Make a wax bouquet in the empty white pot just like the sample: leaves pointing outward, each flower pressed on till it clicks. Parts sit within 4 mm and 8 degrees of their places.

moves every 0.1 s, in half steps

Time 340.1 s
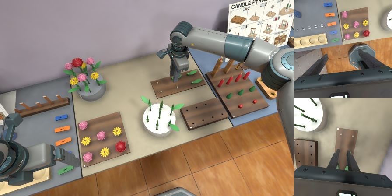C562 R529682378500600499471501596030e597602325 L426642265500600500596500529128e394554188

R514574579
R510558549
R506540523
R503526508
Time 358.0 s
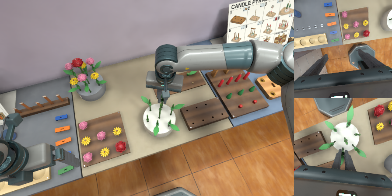C562 R512670338500600500402500520013e596594324 L426642265500600500596500529128e394554189

R502514498
R502514498
R502514498
R502514498
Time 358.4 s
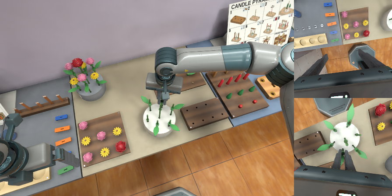C562 R512673337500600500402500520013e596596324 L426642265500600500596500529128e394554189

R504514499
R504514499
R504512499
R502512498
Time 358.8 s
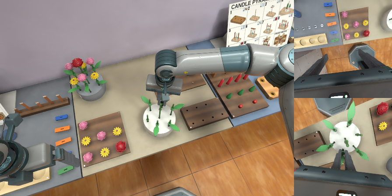C562 R512675337500600500402500520013e596597324 L426642265500600500596500529128e394554189

R502512498
R502514498
R502514498
R502514498500500502515
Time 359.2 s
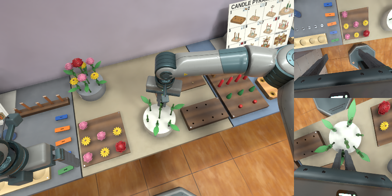C562 R512678337500600500402500520013e596598324 L426642265500600500596500529128e394554189

R502508498500500502513
hold
hold
hold
hold
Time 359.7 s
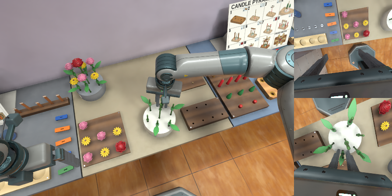C562 R512679337499600500402500520026e596599325 L426642265500600500596500529128e394554189

R502482500
R502460500
R502432500
R504416501
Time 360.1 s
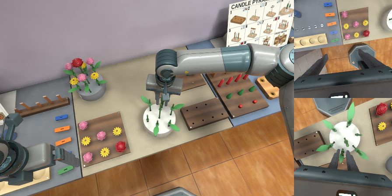C562 R512673337499600500402499520026e596597324 L426642265500600500596500529128e394554189

R514424512500504500500
R525444531500510500500e511472494
R545478558500526500500e524492498
R561508582500542500500e531508501
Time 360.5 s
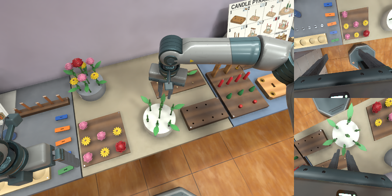C562 R516665343500600500404500527026e599592323 L426642265500600500596500529128e394553189

R576532600500558500500e539520502
R582546609500568500504e533530505
R586552614500572498500
R586554614502574498500
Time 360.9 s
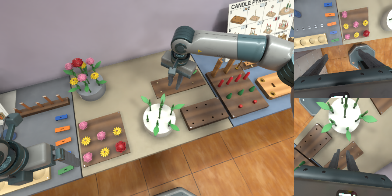C562 R528672360500600499419501559026e605596323 L426642265500600500596500529128e394553189

R586556614502574500500
R586556614502576500500
R586556614502576500500
R584556612502572500500
